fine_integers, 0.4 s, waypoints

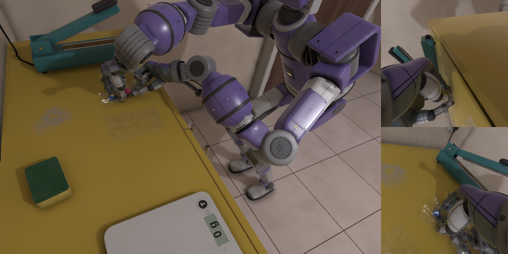R 699 -45 15, -1 -1 -100, 31 -95 1, 36, tips 15 21 124, 24 73 125, 6 73 125, -10 40 65. L 646 -37 19, 87 0 -48, 0 100 0, 0, tips 15 -36 125, 17 -53 126, 6 -44 67, -10 -42 60. Camera 781 569 488, -34 -61 -71, -90 43 7
69865,-4495,1517,30933,4937,-127,3637,1532,2135,12422,2367,7281,12533,616,7262,12503,-1024,4026,6457,64584,-3676,1889,6,20768,9,0,1477,-3641,12455,1662,-5317,12610,643,-4403,6730,-979,-4167,5988

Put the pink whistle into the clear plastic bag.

69878,-4491,1433,30929,4943,-137,3584,1461,2139,12423,2360,7195,12523,617,7288,12498,-1025,4015,6397,64635,-3674,1860,6,20771,7,934,1565,-2895,12387,1555,-6293,12523,643,-4403,7430,-979,-4067,6588
